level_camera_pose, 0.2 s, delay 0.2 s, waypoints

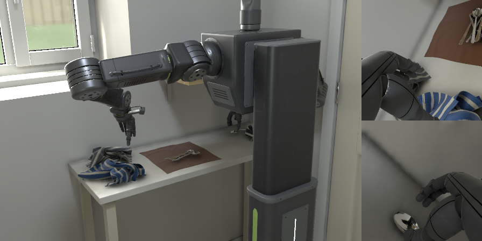R 245 582 1829, -8 99 13, -52 -16 84, 43, tips 12 12 105, 20 67 106, 6 68 106, -8 33 55, -18 33 50. L -200 468 1359, 0 100 0, -5 0 -100, 81, tips 13 10 103, 18 -89 104, 3 -90 105, -11 -90 102, -24 -88 86. Base. Camera 1420, -1 29 96, 100 3 0
R561645707492599513448484584043t500500500i500500500m500500500r500500500l500500500 L450617590500600500495500400081t500500500i500500500m500500500r500500500l500500500 B500500500

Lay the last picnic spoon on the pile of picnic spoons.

R561647707492599513448484584043t500501500r500500499l500500499
